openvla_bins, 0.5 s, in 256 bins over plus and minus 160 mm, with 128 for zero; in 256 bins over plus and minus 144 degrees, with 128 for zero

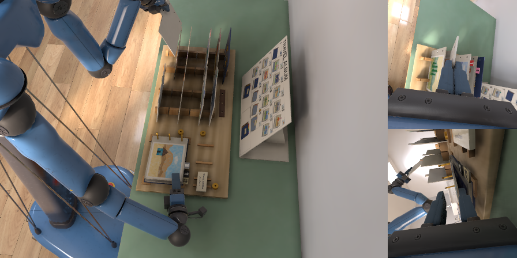R -66 184 1508, -8 -73 67, -1 68 74, 27. L -114 -481 1647, 41 2 91, 91 -14 -40, 6. Base. Camera 1399, 0 -57 -82

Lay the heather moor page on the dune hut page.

127 135 101 127 130 126 65 181 218 69 127 134 131 0 128 128 128
